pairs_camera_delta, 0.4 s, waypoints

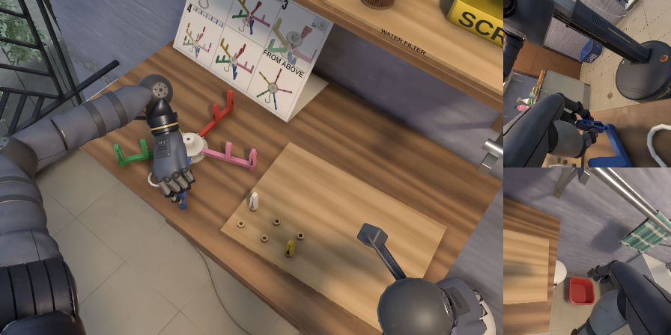R 249 215 682, -4 56 83, 91 -31 26, 96, tips 15 -12 123, 21 106 124, 4 106 125, -13 107 122, -28 104 102. L -151 48 1043, 37 63 69, 9 -76 64, 0, tips 22 -45 122, 23 -72 128, 5 -37 72, -10 -40 66, -21 -39 60. Camera 957, 4 -56 -83

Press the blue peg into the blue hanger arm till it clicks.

R: position x=+0 y=+0 z=+0 | L: position x=+1 y=+4 z=+6 rotation rx=+0.5 ry=-0.2 rz=+0.3 thumb thumb_x=+0 thumb_y=-1 thumb_z=+0 index index_x=+0 index_y=+3 index_z=+0 middle middle_x=+0 middle_y=+0 middle_z=+0 ring ring_x=+0 ring_y=+1 ring_z=+1 little little_x=+0 little_y=+0 little_z=+0
